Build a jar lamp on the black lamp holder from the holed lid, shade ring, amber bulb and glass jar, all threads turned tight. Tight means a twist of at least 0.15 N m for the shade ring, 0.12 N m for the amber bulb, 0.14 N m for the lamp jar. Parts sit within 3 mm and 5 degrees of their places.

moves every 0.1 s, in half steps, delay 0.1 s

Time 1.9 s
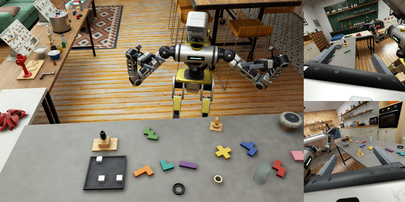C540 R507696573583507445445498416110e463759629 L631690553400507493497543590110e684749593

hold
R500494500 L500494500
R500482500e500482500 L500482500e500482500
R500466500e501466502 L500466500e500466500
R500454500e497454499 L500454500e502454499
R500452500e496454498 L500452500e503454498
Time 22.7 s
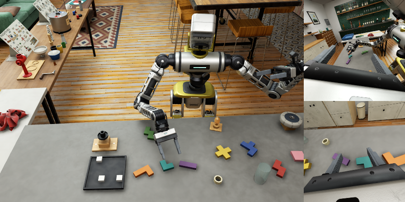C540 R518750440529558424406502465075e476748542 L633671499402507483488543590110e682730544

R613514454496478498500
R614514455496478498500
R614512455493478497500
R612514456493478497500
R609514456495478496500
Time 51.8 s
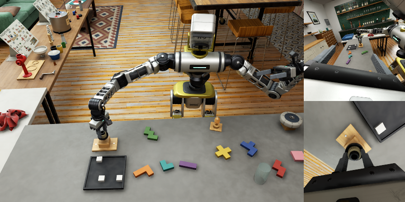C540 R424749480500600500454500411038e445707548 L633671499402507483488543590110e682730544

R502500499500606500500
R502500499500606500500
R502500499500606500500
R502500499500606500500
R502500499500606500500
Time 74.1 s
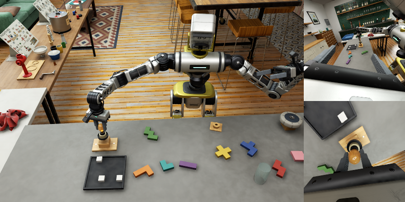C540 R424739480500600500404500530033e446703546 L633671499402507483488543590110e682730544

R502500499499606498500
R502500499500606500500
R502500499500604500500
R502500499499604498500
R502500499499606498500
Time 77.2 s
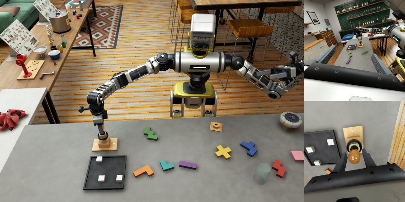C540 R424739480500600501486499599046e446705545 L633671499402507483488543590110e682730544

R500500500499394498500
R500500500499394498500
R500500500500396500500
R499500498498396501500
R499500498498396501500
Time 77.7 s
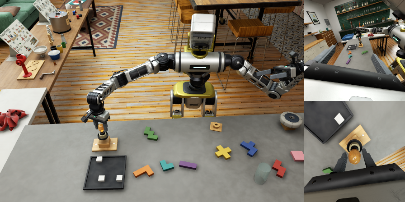C540 R424739480500600500406500533046e446703546 L633671499402507483488543590110e682730544

R500500500500394500500
R501500502500394500500
R500500500500396500500
R500500500500396500500
R500500500500396500500
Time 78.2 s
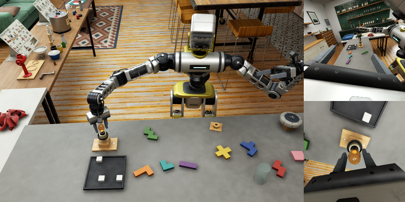C540 R424739480500600500421500439046e445702547 L633671499402507483488543590110e682730544

R500500500500394500500
R500500500500394500500
R500500500500396500500
R500500500500396500500
R500498500500394500500
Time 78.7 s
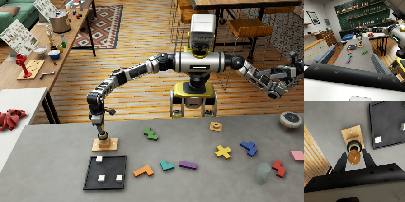C540 R424739480500600500508500400046e445701547 L633671499402507483488543590110e682730544

R500500500500394500500
R500500500500404500479
R500500500500442500500
R500500500500488500500
R502500499500540500500
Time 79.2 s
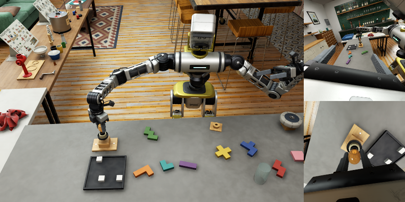C540 R424739480500600500574500433033e445700547 L633671499402507483488543590110e682730544

R502500499500582500500
R502500499500600500500
R502500499500604500500
R502500499500606500500
R500500500500606500500
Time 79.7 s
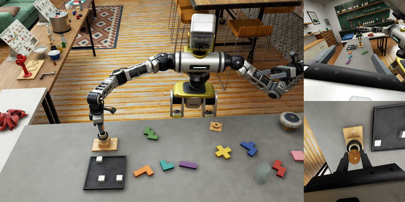C540 R424739480500600500513500401033e445701547 L633671499402507483488543590110e682730544

R500500500500604500500
R502502499500604500500
R502502499500606500500
R502502499500606500500
R502502499500604500500
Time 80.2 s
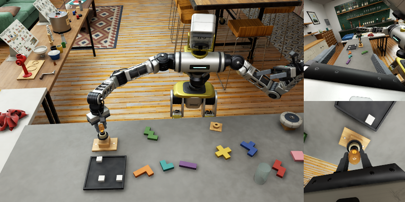C540 R424739480500600500418500443033e445702547 L633671499402507483488543589110e682730544

R502502499499604498500
R502502499499606498500
R502502499500606500500
R502502499502604499500e506510494
R502502499499604498500
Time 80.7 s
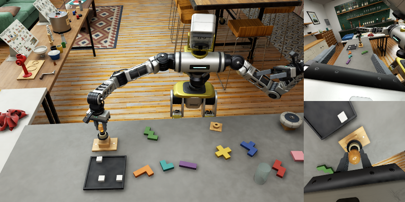C540 R424740480500600500408500538033e445703546 L633671499402507483488543589110e682730544

R502502499499606498500
R502502499499606498500
R502502499499604498500
R502502499499604498500
R502502499499606498500
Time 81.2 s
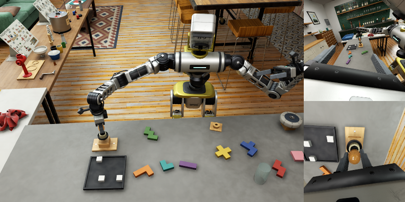C540 R424740480500600500481500598033e446705546 L633671499402507483488543590110e682730544

R502502499499606498500
R502502499500604500500
R502502499500604500500
R502502499500606500500
R502502499500606500500e506512494
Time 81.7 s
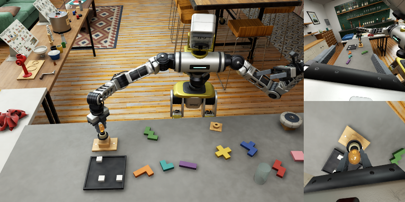C540 R424740480500600500572500569033e447706545 L633671499402507483488543590110e682730544

R502502499500604500500
R502502499500596500500
R502502499500560500500
R502500499500522500500
hold
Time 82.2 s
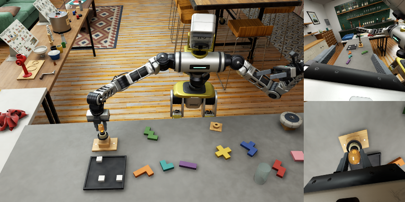C540 R424740480500600501600500500033e448708544 L633671499402507483488543589110e682730544

hold
R502500499500498500513
R502500499500490500500
R502500499500452500500
R498500501500414500500
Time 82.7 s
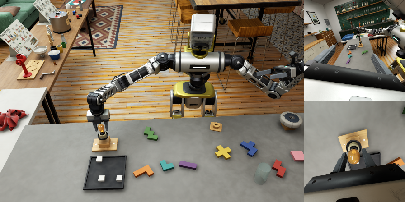C540 R424740480500600501600500502046e448708544 L633671499402507483488543590110e682730544

R498500501500398500500
R500500500500396500500
R498500501498396501500
R498500501499396498500
R500500500500396500500
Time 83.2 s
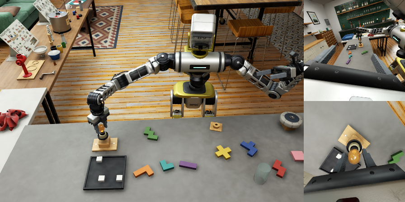C540 R424740480500600500560500580046e447706545 L633671499402507483488543590110e682730544

R501500497500396500500
R500500500500394500500
R500500500500394500500
R498500501498396501500
R500500500500396500500
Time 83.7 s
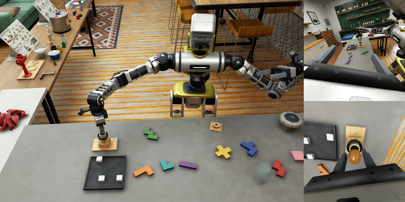C540 R424740480500600500457500590046e446704546 L633671499402507483488543590110e682730544

R500500500500396500500
R502500499500396500500
R500500500500394500500
R500500500500394500500
R498500501500396500500
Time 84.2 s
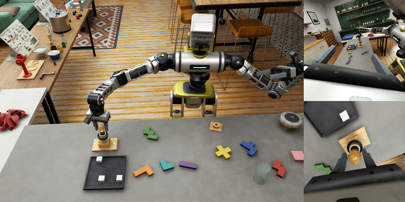C540 R424740480500600500401500513046e445703546 L633671499402507483488543590110e682730544

R500500500500396500500
R500500500500396500500
R500500500500396500500
R500500500500396500500
R500500500500394500500
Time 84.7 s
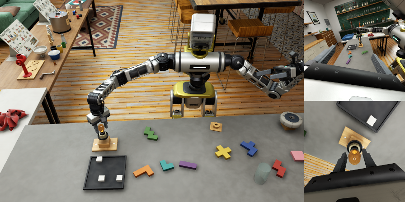C540 R424740480500600500427500431046e445702547 L633671499402507483488543590110e682730544

R500500500500394500500
R500500500500396500500
R500500500500396500500
R500500500500396500500
R500500500500396500500
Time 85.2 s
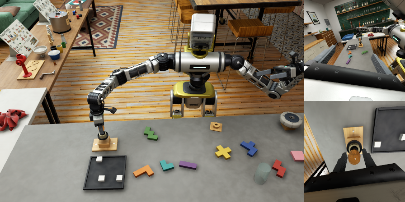C540 R424740480500600500528500404046e445701547 L633671499402507483488543590110e682730544

R500500500500402500478
R500500500500440500500
R501500497500488500500
R501500497502542499500
R499500498500584500500
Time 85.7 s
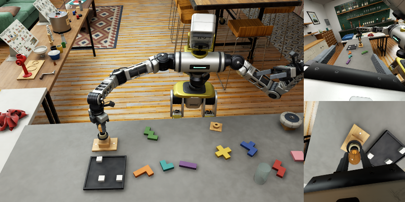C540 R424740480500600500570500429033e445700548 L633671499402507483488543589110e682730544

R499500498500604500500
R499500498500610500500
R500500500500610500500
R500500500500610500500
R500500500500610500500
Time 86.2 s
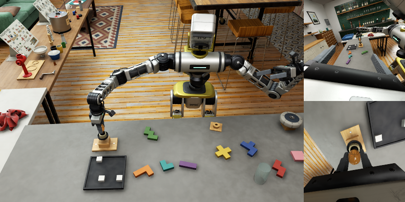C540 R424740480500600500481500402033e445701547 L633671499402507483488543590110e682730544

R500500500500610500500
R500500500500608500500
R500500500500608500500e504514495
R500500500500608500500
R500500500502608499500
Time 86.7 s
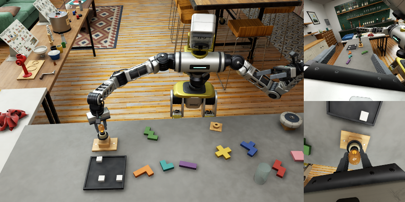C540 R424740480500600500406500466033e445703547 L633671499402507483488543590110e682730544

R500500500502608499500
R500500500500608500500
R503500501500608500500
R503500501500608500500
R502500499500608500500
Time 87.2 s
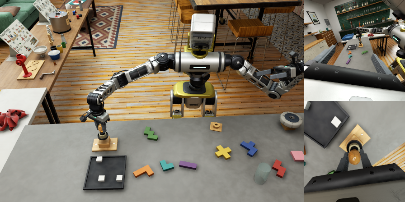C540 R424740480500600500422500562033e446704546 L633671499402507483488543590110e682730544

R502500499500608500500
R502500499500608500500
R502500499500608500500
R502500499500608500500
R502500499500608500500
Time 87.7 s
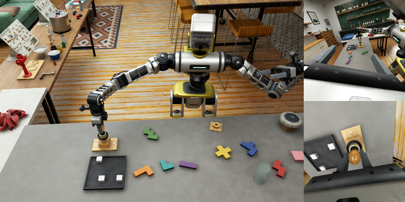C540 R424740480500600501503499600033e446706545 L633671499402507483488543590110e682730544

R502500499500608500500
R502500499500608500500
R502500499500608500500
R502500499500606500500
R500500500500594500500
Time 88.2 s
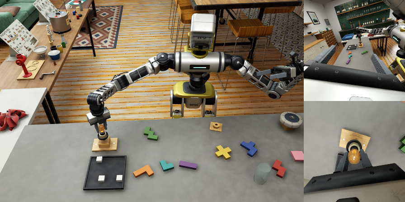C540 R424741480500600500591500543034e447707544 L633671499402507483488543590110e682730544

R501500502500574500500
R501500502500542500500
R501500502500516500500
hold
hold
